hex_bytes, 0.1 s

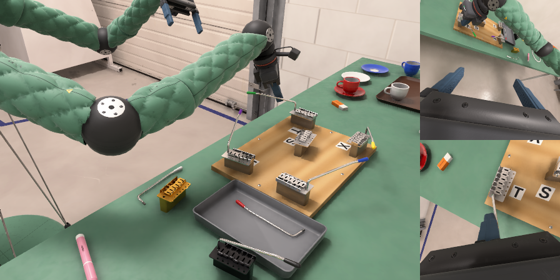R 214 456 1017, 40 91 9, -11 15 -98, 0. L -79 286 1202, 28 61 -74, -75 -35 -57, 110. Camera 529, 0 51 86, 100 0 0

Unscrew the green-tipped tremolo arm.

82F79F7887F27A9807BED800800800800800800000
